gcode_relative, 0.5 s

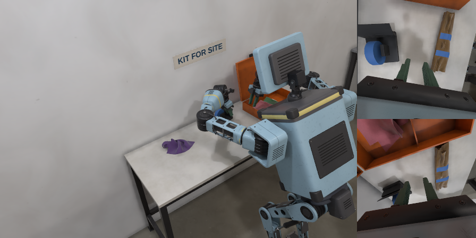R 555 -121 142, 1 32 -95, -100 4 1, 34. L 564 70 143, -2 -30 -95, -100 6 0, 32. Base. Camera -703 1013 1213, 75 -34 -56, -48 -87 -13

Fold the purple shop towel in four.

T2 G91 G1 X0.4 Y0.2 Z0.1
M100 (base) -1.4 28.8 0.0
